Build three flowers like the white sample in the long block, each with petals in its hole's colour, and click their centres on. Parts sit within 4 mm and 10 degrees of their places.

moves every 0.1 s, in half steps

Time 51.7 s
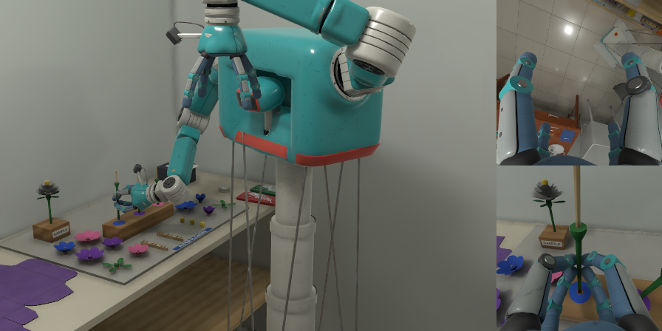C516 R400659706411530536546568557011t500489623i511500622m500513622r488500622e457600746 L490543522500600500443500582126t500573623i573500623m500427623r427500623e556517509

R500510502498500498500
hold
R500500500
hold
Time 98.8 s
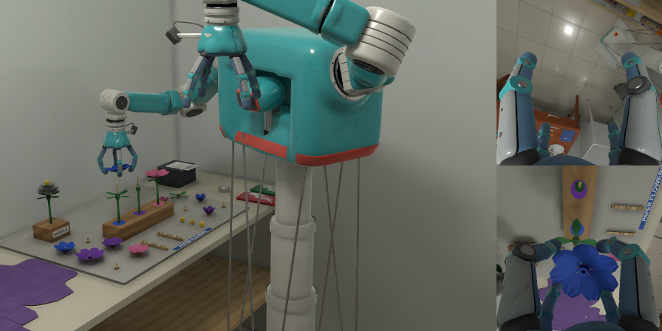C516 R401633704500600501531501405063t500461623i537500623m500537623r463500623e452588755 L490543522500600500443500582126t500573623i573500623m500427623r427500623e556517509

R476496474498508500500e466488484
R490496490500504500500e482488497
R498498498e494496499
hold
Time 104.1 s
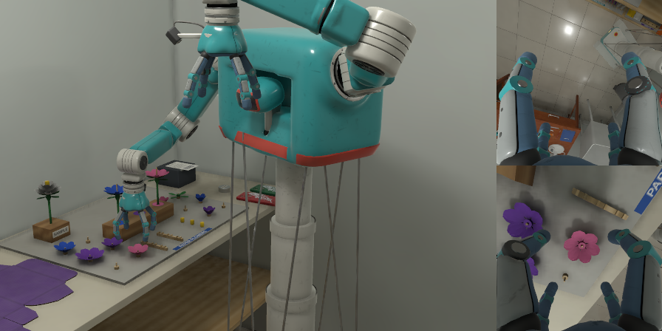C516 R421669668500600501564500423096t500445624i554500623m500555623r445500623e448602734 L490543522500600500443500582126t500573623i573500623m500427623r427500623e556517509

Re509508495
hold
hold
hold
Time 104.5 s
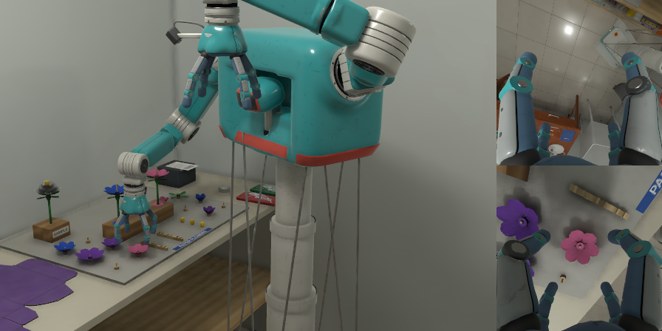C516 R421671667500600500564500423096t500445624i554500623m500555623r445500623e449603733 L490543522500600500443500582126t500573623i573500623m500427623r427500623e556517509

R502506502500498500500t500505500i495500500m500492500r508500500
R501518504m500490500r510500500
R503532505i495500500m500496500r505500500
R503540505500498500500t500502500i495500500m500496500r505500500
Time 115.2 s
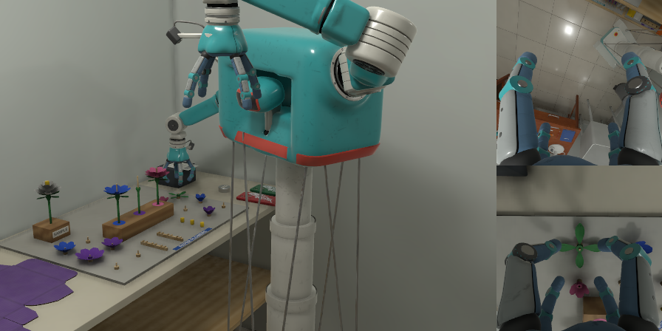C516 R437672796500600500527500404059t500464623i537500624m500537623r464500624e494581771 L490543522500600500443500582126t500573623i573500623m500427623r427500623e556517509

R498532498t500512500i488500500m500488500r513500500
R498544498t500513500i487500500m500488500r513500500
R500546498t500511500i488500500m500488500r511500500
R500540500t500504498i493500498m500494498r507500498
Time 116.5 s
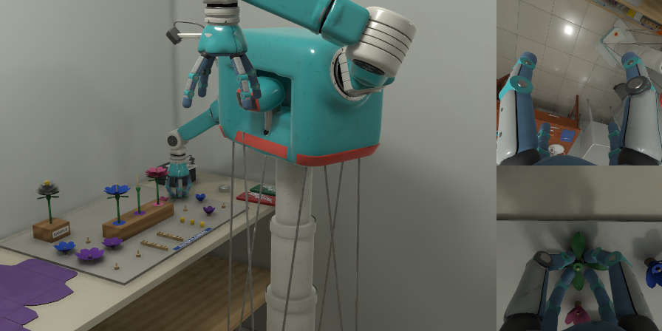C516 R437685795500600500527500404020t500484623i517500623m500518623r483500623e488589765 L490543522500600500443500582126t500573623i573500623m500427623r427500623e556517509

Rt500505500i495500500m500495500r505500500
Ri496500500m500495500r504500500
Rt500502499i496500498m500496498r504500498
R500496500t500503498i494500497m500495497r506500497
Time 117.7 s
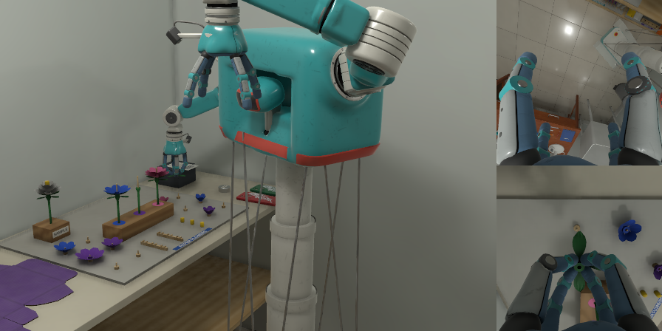C516 R435660788500600501527501404011t500489623i511500623m500513622r488500623e498576773 L490543522500600500443500582126t500573623i573500623m500427623r427500623e556517509

R485406445498500502500
R485408443
R485416435e510486504
R483426424e503506496
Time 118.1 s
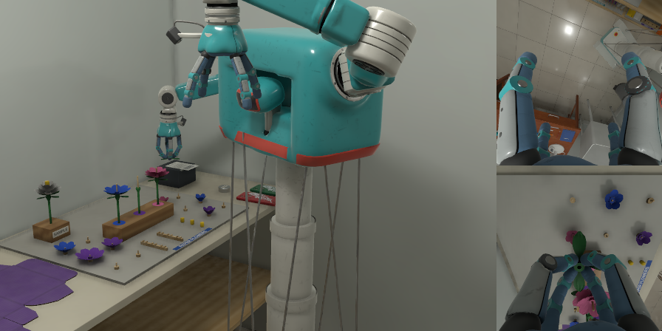C516 R432641774499600501527501404011t500489623i511500623m500513622r488500623e502569776 L490543522500600500443500582126t500573623i573500623m500427623r427500623e556517509

R480444413
R476460405
R475478398
R475490396498500500500
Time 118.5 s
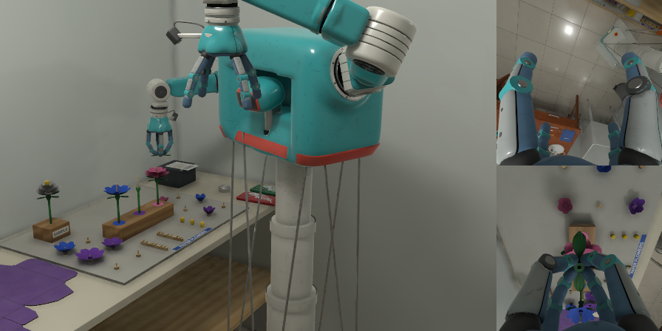C516 R427633753500600501527501404011t500489623i511500623m500513622r488500623e497570776 L490543522500600500443500582126t500573623i573500623m500427623r427500623e556517509

R475498394
R473498394
R476498401e429522486
R479500411i496500498r504500499
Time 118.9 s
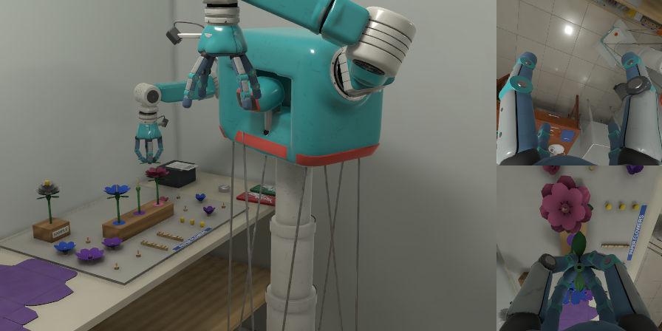C516 R421633731500600501527501404011t500489623i511500623m500513622r488500623e482576773 L490543522500600500443500582126t500573623i573500623m500427623r427500623e556517509

R485500435
R491498458
R495498481
R499498496498500500500
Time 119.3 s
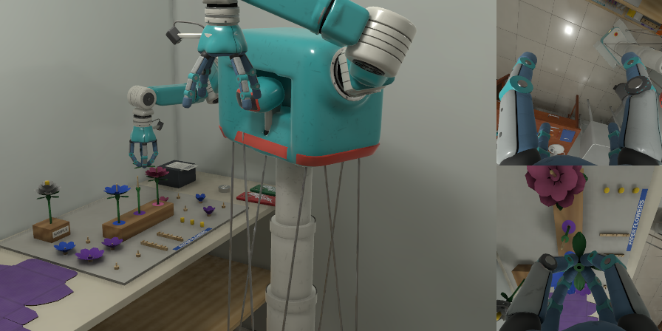C516 R419633723500600501527501404011t500489623i511500622m500513622r487500623e474579770 L490543522500600500443500582126t500573623i573500623m500427623r427500623e556517509

hold
R502498500
hold
R497502506
R488510510
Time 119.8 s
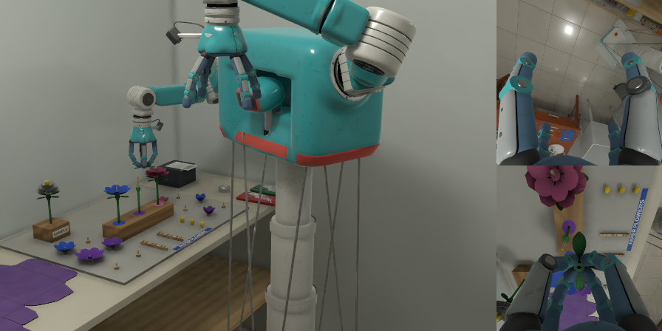C516 R419634723500600500527500404011t500489623i511500622m500513622r487500623e474579770 L490543522500600500443500582126t500573623i573500623m500427623r427500623e556517509

R479520517
R472526522
R477528518
R486526510
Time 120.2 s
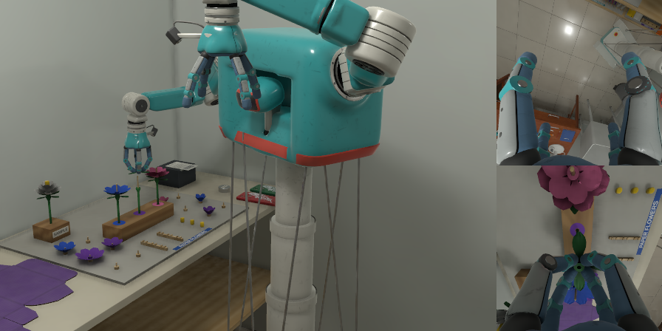C516 R414640727500600500527500404011t500489623i511500622m500513622r487500623e473580769 L490543522500600500443500582126t500573623i573500623m500427623r427500623e556517509

R495520505
R500516502
R502512500
R502510500
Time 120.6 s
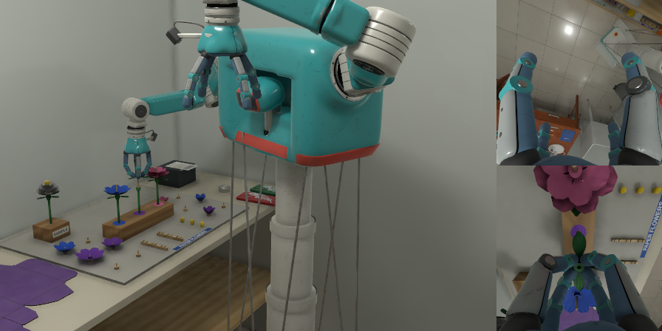C516 R413644727500600500527500404011t500489623i511500622m500513622r487500623e473582768 L490543522500600500443500582126t500573623i573500623m500427623r427500623e556517509

hold
R500500500
hold
hold
R502506502
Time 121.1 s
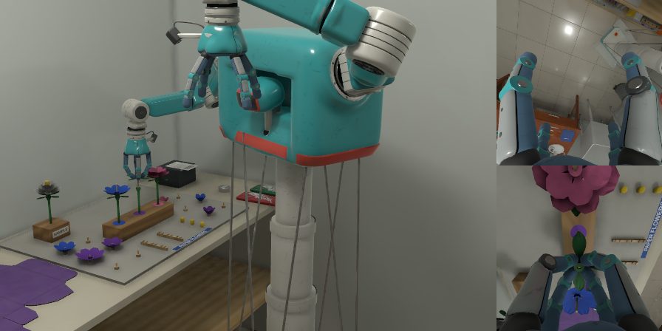C516 R413645727500600500527500404011t500489623i511500622m500513622r487500623e473582768 L490543522500600500443500582126t500573623i573500623m500427623r427500623e556517509

R502514502
R502522502
R499528504
R501526504
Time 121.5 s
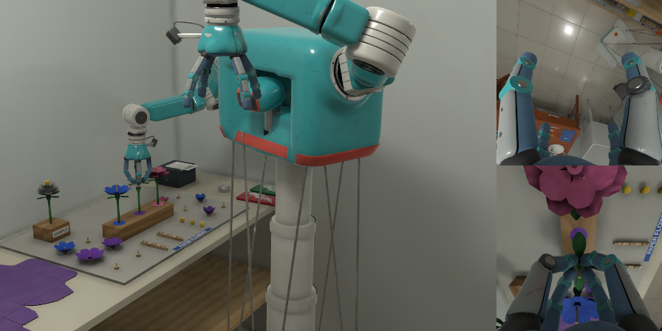C516 R413650727500600500527500404011t500489623i511500622m500513622r487500623e473584767 L490543522500600500443500582126t500573623i573500623m500427623r427500623e556517509

R502518502
R502508502
R502502500
Re503506496
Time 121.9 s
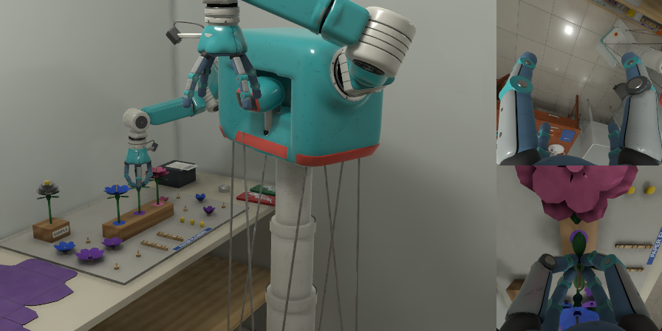C516 R413653728500600500527500404011t500489623i511500622m500513622r487500623e473585766 L490543522500600500443500582126t500573623i573500623m500427623r427500623e556517509

hold
hold
Rm500498499
Rt500501500i499500500m500499500r501500500
Rt500499500i501500500m500501500r499500500
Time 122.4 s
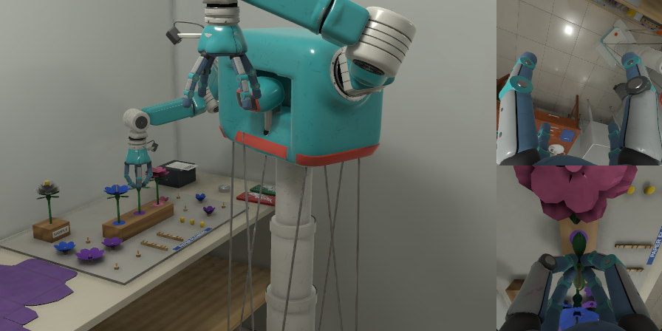C516 R413653728500600500527500404012t500488623i512500623m500513623r487500624e474586766 L490543522500600500443500582126t500573623i573500623m500427623r427500623e556517509

Rt500498500i502500500m500502500r498500500
Rt500496500i504500500m500504500r496500500
Rt500495500i505500500m500505500r495500500
Rt500494500i506500500r495500500
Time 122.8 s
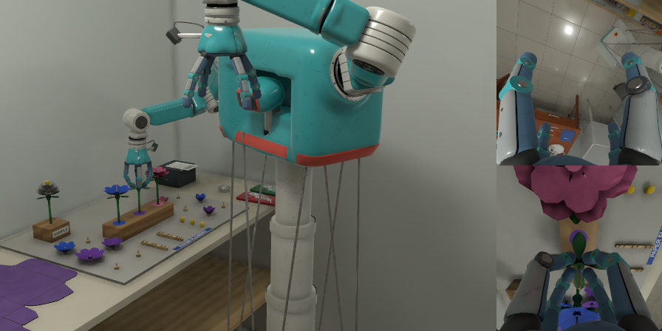C516 R413653728500600500527500404020t500484623i516500623m500517623r483500623e474586766 L490543522500600500443500582126t500573623i573500623m500427623r427500623e556517509

hold
hold
Rm500501501
R500494500
R500484500
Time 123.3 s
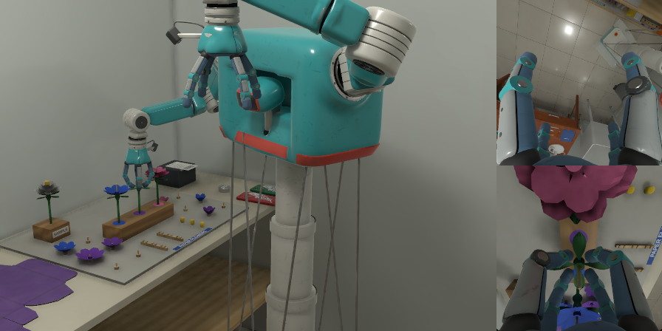C516 R413652728500600500527500404026t500481623i519500623m500519623r481500623e474586766 L490543522500600500443500582126t500573623i573500623m500427623r427500623e556517509

R500470500
R502452500
R502438500
R499428494500498500500
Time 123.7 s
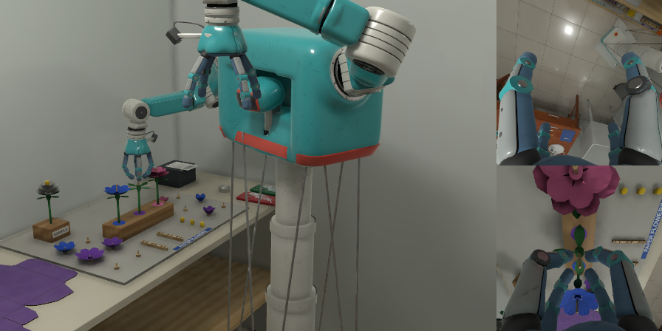C516 R413643728500600500527500404026t500481623i519500623m500519624r481500623e473581769 L490543522500600500443500582126t500573623i573500623m500427623r427500623e556517509

R494428485500494500500
R485448459500482500500e459492491
R475474431500470500500e437506475
R469494420500464498500e429512466
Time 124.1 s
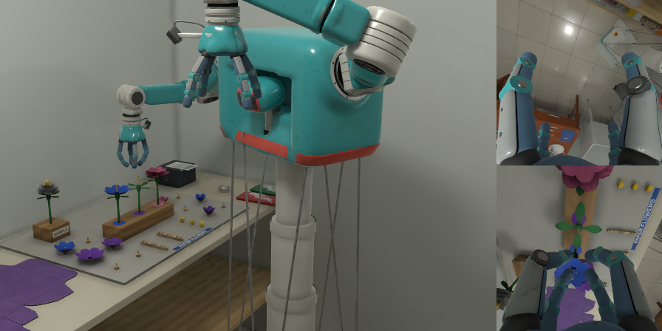C516 R410632719499600500539501408026t500481623i519500623m500519624r481500623e464579767 L490543522500600500443500582126t500573623i573500623m500427623r427500623e556517509

R469504420500462498500e430516460
R471510422500462500500e436518457
R472516426500462500500e443520454
R474522429500462500500
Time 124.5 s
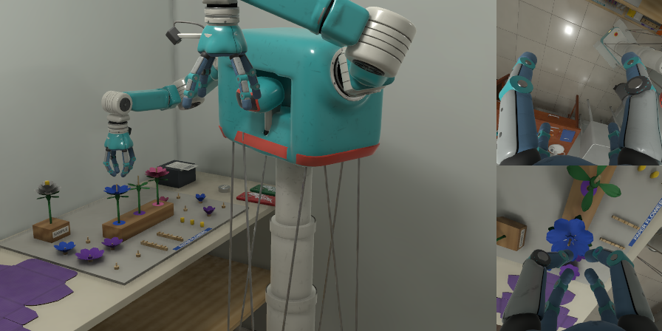C516 R404635702500600501564501423026t500481623i519500623m500519624r481500623e450583757 L490543522500600500443500582126t500573623i573500623m500427623r427500623e556517509

R475526431500464500500
R475532433498464500500
R475536435498462500500
R477542435500462500500
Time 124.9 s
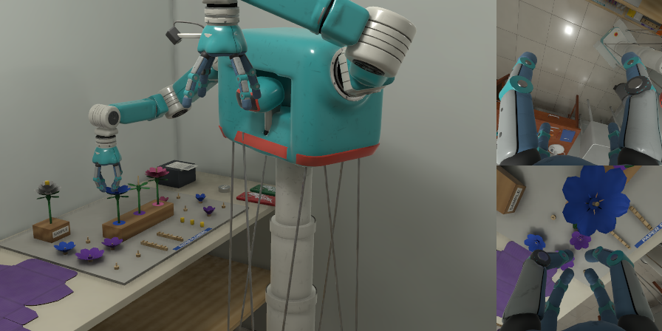C516 R398642686501600500584500445026t500481623i519500623m500519624r480500623e440587746 L490543522500600500443500582126t500573623i573500623m500427623r427500623e556517509

R478546439500464502500
R480550442500464502500
R479554444500462500500
R479560446500462500500
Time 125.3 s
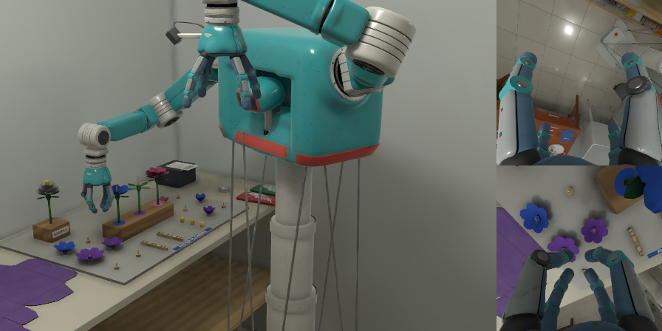C516 R393654673500600501596500471026t500481623i519500623m500519624r480500623e434592732 L490543522500600500443500582126t500573623i573500623m500427623r427500623e556517509

R480562448500464500500
R482560450500466500500
R483554455500468502500
R489538468500476502500
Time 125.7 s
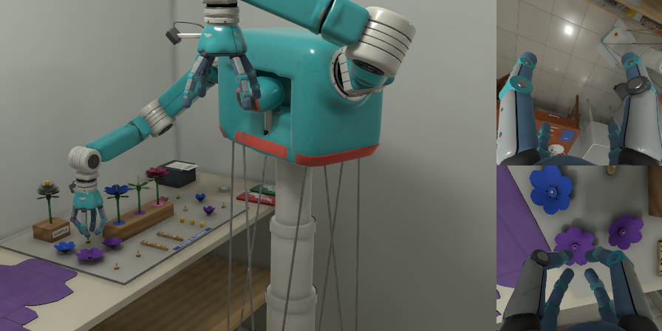C516 R388667662500600501600500497026t500481623i519500623m500519624r480500623e431595718 L490543522500600500443500582126t500573623i573500623m500427623r427500623e556517509

R495522481500486500500
R499508492
hold
hold
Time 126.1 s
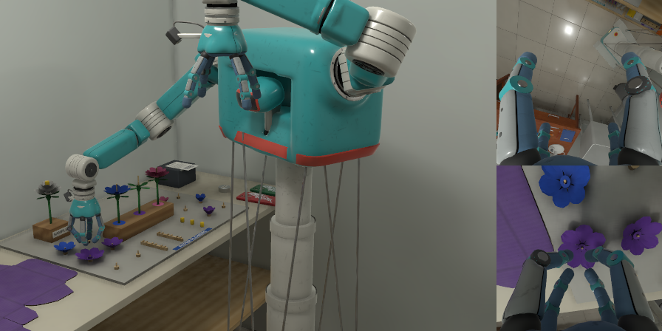C516 R388670659500600501600500504026t500481623i519500623m500519624r480500623e430596714 L490543522500600500443500582126t500573623i573500623m500427623r427500623e556517509

hold
Rt500496500i504500501m500504500r496500500
Rt500488500i513500501m500513500r488500500
Rt500480500i521500501m500520500r480500500
Rt500475500i526500500m500526500r474500500
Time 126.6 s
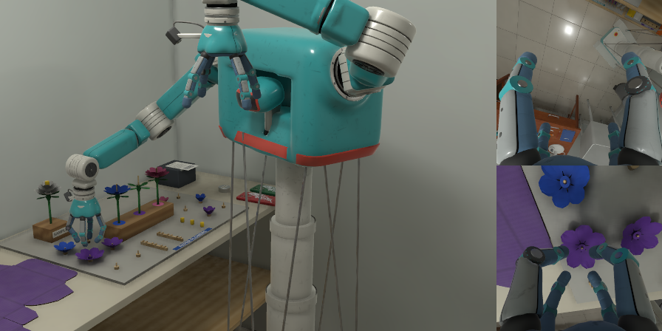C516 R388670659500600501600500503047t500469623i529500624m500529624r471500624e430596714 L490543522500600500443500582126t500573623i573500623m500427623r427500623e556517509

Rt500476500i525500500m500525500r474500500
Ri518500499m500518499r482500499
R500498500i510500499
hold
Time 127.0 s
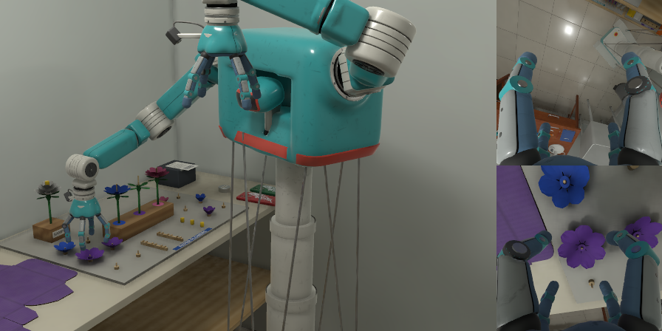C516 R387670659500600501600500503093t500446623i553500623m500553623r447500623e430596714 L490543522500600500443500582126t500573623i573500623m500427623r427500623e556517509

hold
hold
R502498500
R504506503
R503518505
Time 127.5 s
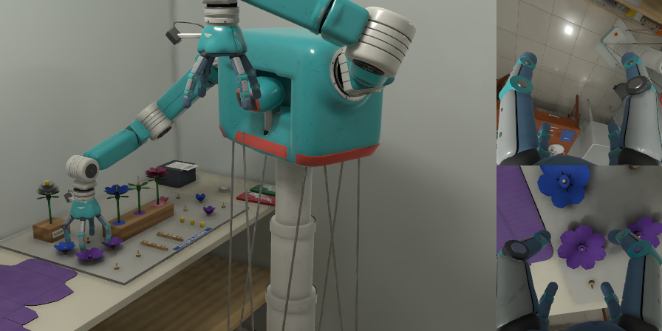C516 R388672659500600501600500503096t500446623i555500623m500555623r445500623e430596714 L490543522500600500443500582126t500573623i573500623m500427623r427500623e556517509

R505532505
R505542505
R503542505
R502538502
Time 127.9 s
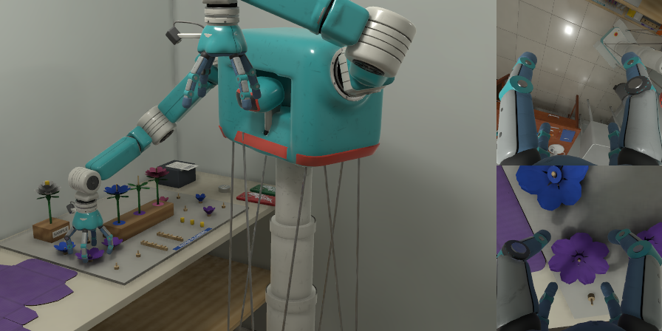C516 R388681660500600501600500503096t500446623i555500623m500555623r445500623e432598711 L490543522500600500443500582126t500573623i573500623m500427623r427500623e556517509

R502528502
R502518500
hold
R502500500
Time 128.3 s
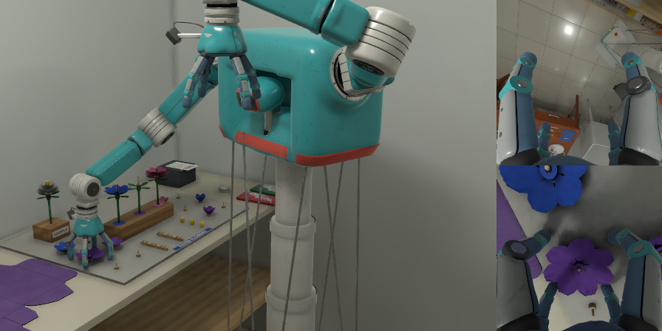C516 R388685660500600501600500503096t500446623i555500623m500555623r445500623e433599708 L490543522500600500443500582126t500573623i573500623m500427623r427500623e556517509

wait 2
Rt500507500i496500500m500496500r505500500
Rt500514500i488500500m500488500r513500500
Ri488500500m500488500
Rt500507500i488500500m500488500r511500500
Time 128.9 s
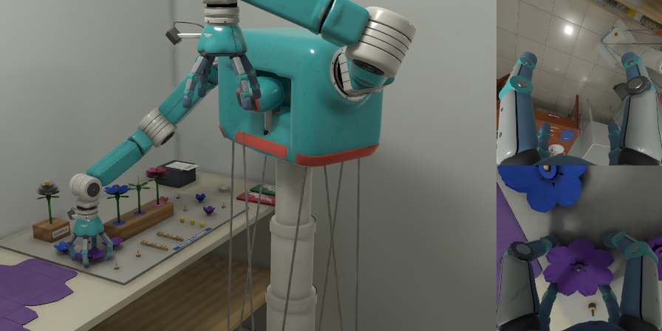C516 R388685660500600501600500503076t500457624i546500623m500546623r455500623e433600708 L490543522500600500443500582126t500573623i573500623m500427623r427500623e556517509

Rt500494500i495500500m500495500r505500500
Ri496500500m500496500r505500500
Rt500500499i492500499m500492499r508500499
hold
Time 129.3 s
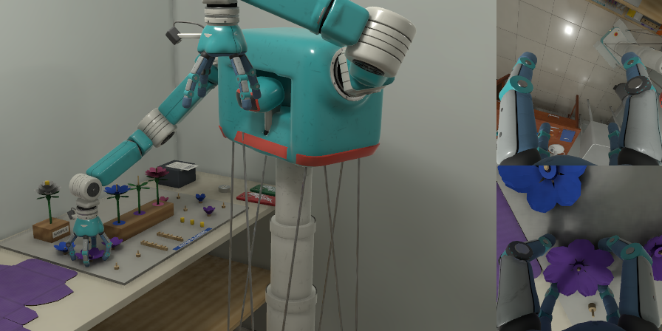C516 R388685660500600501600500503073t500453623i539500623m500539623r462500623e433600708 L490543522500600500443500582126t500573623i573500623m500427623r427500623e556517509

Rt500502500i499500500m500499500r499500500
Rt500505501i503500501m500503501
R500494500t500505501
R500486500t500505500i502500500
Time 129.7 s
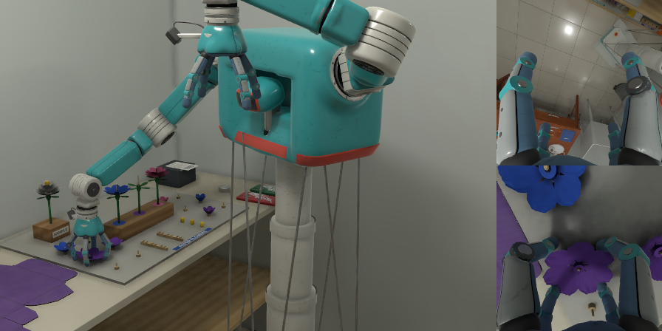C516 R388685660500600501600500503067t500458624i538500623m500538623r462500623e433599708 L490543522500600500443500582126t500573623i573500623m500427623r427500623e556517509

R502474500t500502499i494500499m500494499r505500500
R502462502i493500499m500493499r506500500
R501450504500502500500t500502499i496500499m500495499e501492529
R506438515500512500500m500499500r501500500
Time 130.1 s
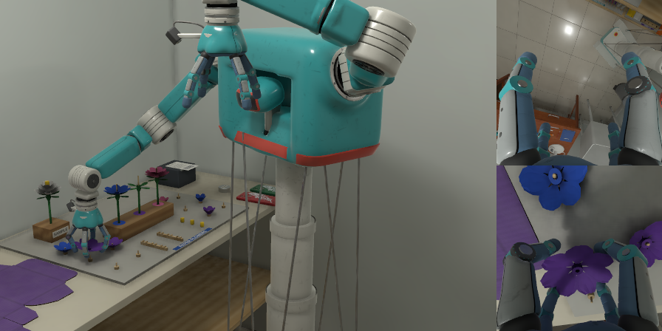C516 R388677660500600501600500503060t500461623i533500623m500534623r466500623e432598713 L490543522500600500443500582126t500573623i573500623m500427623r427500623e556517509

R511428530500524500500i497500500m500497500r503500500
R514426539498530500500i498500500m500498500r502500500
R517430541498534500500t500500501
R517432543500534500500r501500500
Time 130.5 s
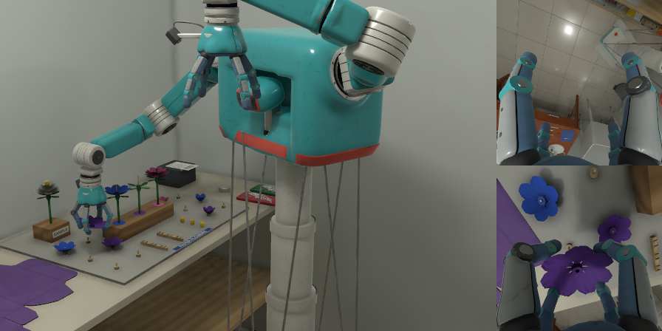C516 R391662668500600500598500481058t500462623i533500622m500533623r466500623e433595726 L490543522500600500443500582126t500573623i573500623m500427623r427500623e556517509

R515434543500534500500t500499500m500499500
R515434543500536500500i500500501
R517436543500536500500
R519440546500534500500
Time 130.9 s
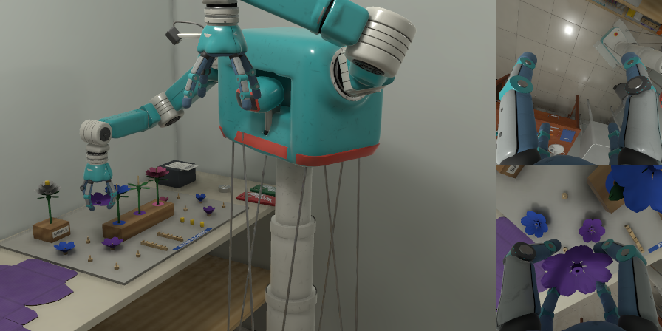C516 R394648677499600500590501456059t500461623i533500623m500533623r466500623e436590737 L490543522500600500443500582126t500573623i573500623m500427623r427500623e556517509

R518444550500534500500i499500500e523486544
R520450552500536500500
R521458554500536500500
R522466559498534500500
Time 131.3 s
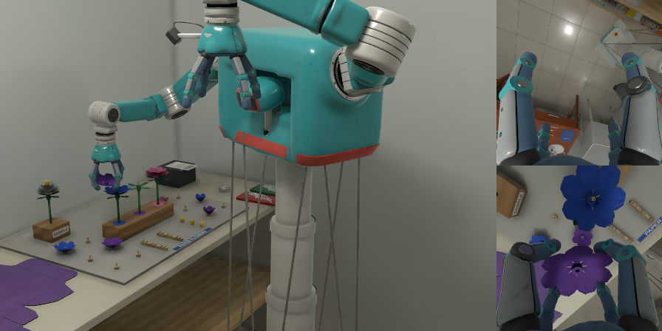C516 R398638689499600501574501433059t500461623i533500623m500533623r466500623e442587748 L490543522500600500443500582126t500573623i573500623m500427623r427500623e556517509

R522472563498534500500
R523478565500534500500
R525486569500534500500
R526492571500534500500
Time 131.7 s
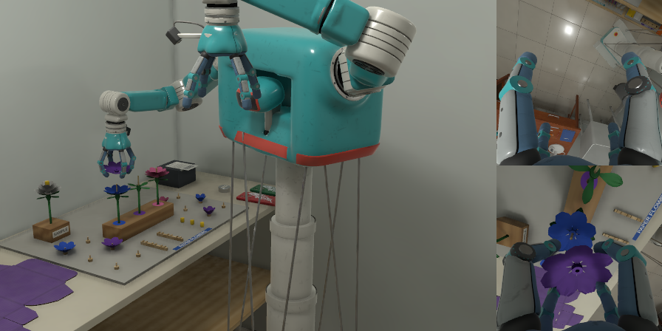C516 R403633703499600500554500416059t500461623i533500623m500533623r466500623e451582758 L490543522500600500443500582126t500573623i573500623m500427623r427500623e556517509

R526496573500534500500r501500500
R525498569500532500500e555494532
R522498561500530500500
R517498543500522500500
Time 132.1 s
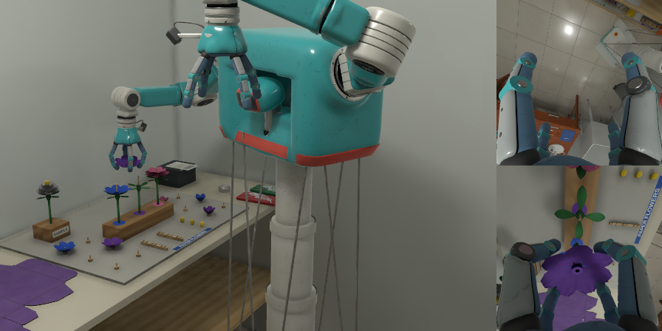C516 R409633718499600500532500405059t500461623i533500623m500533623r466500623e463580766 L490543522500600500443500582126t500573623i573500623m500427623r427500623e556517509

R509498528500512498500
R504498513
R501498504502502500500
hold
